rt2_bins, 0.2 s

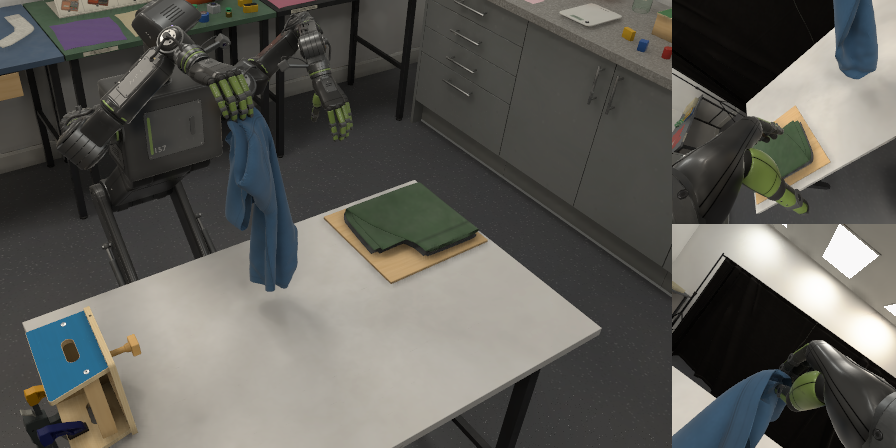R 535 -16 554, 63 12 -76, 75 14 65, 3, tips 15 41 123, 22 60 126, 3 58 125, -13 52 122, -27 54 109. L 287 364 282, 0 0 -100, -100 0 0, 96, tips 15 12 123, 21 -106 124, 4 -106 125, -13 -107 122, -28 -104 102. Base. Camera 1728 -628 1315, -64 46 -62, 56 83 5

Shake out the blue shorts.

0 128 128 128 128 128 128 255 128 128 128 128 128 128 128 128 128 128 128 128 128 128 128 128 128 128 128 128 128 0 128 128 128 128 128 128 128 128 128 128 128 128 128 128 128 128 128 128
